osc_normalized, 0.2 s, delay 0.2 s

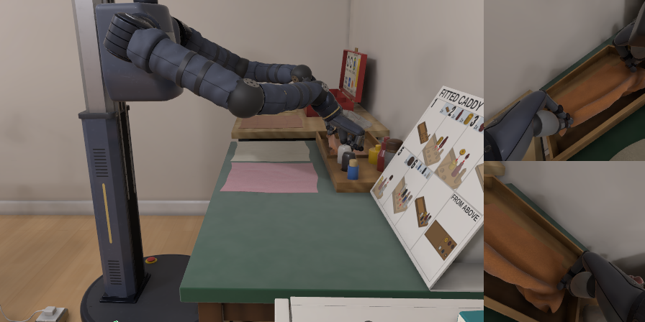R 654 -35 772, 0 -5 -100, 100 0 0, 0, tips 8 52 122, 19 39 121, 6 48 67, -10 43 56, -22 42 51. L 617 176 801, -1 -12 -99, -100 7 0, 0, tips 14 -45 125, 24 -46 124, 6 -57 127, -11 -43 56, -22 -42 51. Base. Camera 453 -1313 1150, -10 95 -29, 100 9 -3

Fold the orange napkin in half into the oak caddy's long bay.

[0.002, 0.001, 0.049, 0.000, 0.000, 0.000, 1.00, 0.000, 0.000, 0.000, 0.000, 0.000, 0.000, 0.000, 0.000, 0.000, 0.000, 0.000, 0.000, 0.000, 0.000, 0.000, 0.000, 0.000, 0.000, 0.000, 0.000, 0.000, 1.00, 0.000, 0.000, 0.000, 0.000, 0.000, 0.000, 0.000, 0.000, 0.000, 0.000, 0.000, 0.000, 0.000, 0.000, 0.000, 0.000, 0.000, 0.000]
